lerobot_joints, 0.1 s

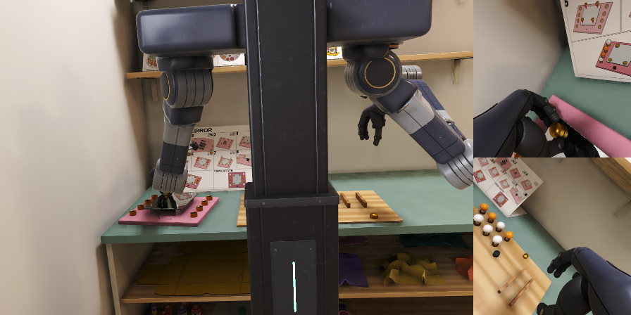R joints 89 45 -64 123 60 -85 -4, 417 -311 254, 14 4 -99, 96 26 14, 50, tips 15 14 124, 24 79 126, 6 79 125, -10 41 66, -22 39 60. L joints 31 37 -27 64 -12 -72 49, 592 417 59, 0 1 -100, -60 -80 -1, 24, tips 15 -27 124, 24 -66 125, 5 -66 124, -10 -41 60, -21 -39 54. Torso joints 620. Base. Camera -778 53 460, 98 6 -20, 5 -100 -6
{"right_j1.pos": 89.4, "right_j2.pos": 45.3, "right_j3.pos": -64.3, "right_j4.pos": 122.6, "right_j5.pos": 59.9, "right_j6.pos": -84.5, "right_j7.pos": -3.8, "right_grip.pos": 52, "right_thumb_x.pos": 15.1, "right_thumb_y.pos": 14.2, "right_thumb_z.pos": 124.3, "right_index_x.pos": 23.5, "right_index_y.pos": 79.2, "right_index_z.pos": 125.6, "right_middle_x.pos": 6.3, "right_middle_y.pos": 79.4, "right_middle_z.pos": 125.1, "right_ring_x.pos": -9.8, "right_ring_y.pos": 40.6, "right_ring_z.pos": 66.2, "right_little_x.pos": -21.7, "right_little_y.pos": 39.2, "right_little_z.pos": 59.8, "left_j1.pos": 31.4, "left_j2.pos": 36.5, "left_j3.pos": -27.3, "left_j4.pos": 64.2, "left_j5.pos": -11.9, "left_j6.pos": -71.6, "left_j7.pos": 49.2, "left_grip.pos": 25, "left_thumb_x.pos": 14.9, "left_thumb_y.pos": -26.8, "left_thumb_z.pos": 124.1, "left_index_x.pos": 24.1, "left_index_y.pos": -65.7, "left_index_z.pos": 124.7, "left_middle_x.pos": 5.3, "left_middle_y.pos": -65.8, "left_middle_z.pos": 124.4, "left_ring_x.pos": -9.5, "left_ring_y.pos": -41.1, "left_ring_z.pos": 60.0, "left_little_x.pos": -21.1, "left_little_y.pos": -39.4, "left_little_z.pos": 54.4, "t1.pos": 620.4, "forward.pos": 0.0, "left.pos": 0.0, "turn_left.pos": 0.0}

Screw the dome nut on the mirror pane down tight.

{"right_j1.pos": 89.4, "right_j2.pos": 45.3, "right_j3.pos": -64.3, "right_j4.pos": 122.6, "right_j5.pos": 59.9, "right_j6.pos": -84.5, "right_j7.pos": -3.8, "right_grip.pos": 52, "right_thumb_x.pos": 15.0, "right_thumb_y.pos": 13.8, "right_thumb_z.pos": 124.3, "right_index_x.pos": 24.0, "right_index_y.pos": 79.6, "right_index_z.pos": 125.6, "right_middle_x.pos": 6.3, "right_middle_y.pos": 79.4, "right_middle_z.pos": 125.1, "right_ring_x.pos": -9.9, "right_ring_y.pos": 40.9, "right_ring_z.pos": 66.3, "right_little_x.pos": -21.5, "right_little_y.pos": 39.3, "right_little_z.pos": 59.8, "left_j1.pos": 21.6, "left_j2.pos": 44.2, "left_j3.pos": -23.1, "left_j4.pos": 50.8, "left_j5.pos": -21.2, "left_j6.pos": -84.0, "left_j7.pos": 76.9, "left_grip.pos": 25, "left_thumb_x.pos": 14.9, "left_thumb_y.pos": -29.2, "left_thumb_z.pos": 124.1, "left_index_x.pos": 24.1, "left_index_y.pos": -64.8, "left_index_z.pos": 125.7, "left_middle_x.pos": 6.4, "left_middle_y.pos": -64.8, "left_middle_z.pos": 125.4, "left_ring_x.pos": -9.5, "left_ring_y.pos": -40.6, "left_ring_z.pos": 64.0, "left_little_x.pos": -21.2, "left_little_y.pos": -39.4, "left_little_z.pos": 57.6, "t1.pos": 620.5, "forward.pos": -0.1, "left.pos": 0.0, "turn_left.pos": 0.0}
